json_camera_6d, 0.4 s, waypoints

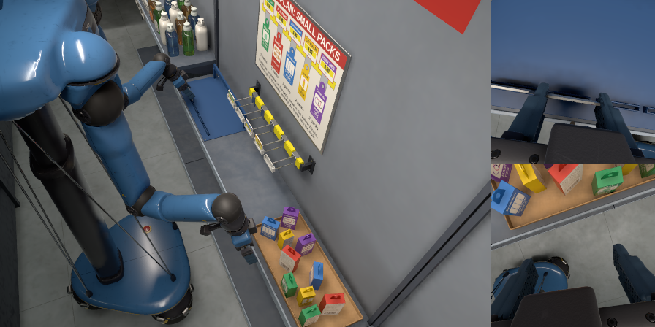R 6 240 1115, 24 58 78, 25 74 -62, 94. L -269 -343 1802, 42 43 80, 39 71 -59, 59. Base. Camera 1988, 4 -65 -76
{"right": {"position": [0.006, 0.240, 1.115], "rotation": [0.938, -0.345, -0.032, 0.251, 0.741, -0.623], "gripper": 0.094}, "left": {"position": [-0.269, -0.343, 1.802], "rotation": [0.818, -0.560, -0.131, 0.391, 0.708, -0.588], "gripper": 0.059}, "base": [0.000, 0.000, 0.000]}

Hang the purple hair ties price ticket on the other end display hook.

{"right": {"position": [0.006, 0.240, 1.114], "rotation": [0.938, -0.345, -0.032, 0.251, 0.741, -0.622], "gripper": 0.094}, "left": {"position": [-0.206, -0.290, 1.674], "rotation": [0.809, -0.573, -0.131, 0.395, 0.695, -0.601], "gripper": 0.050}, "base": [0.000, 0.000, 0.000]}
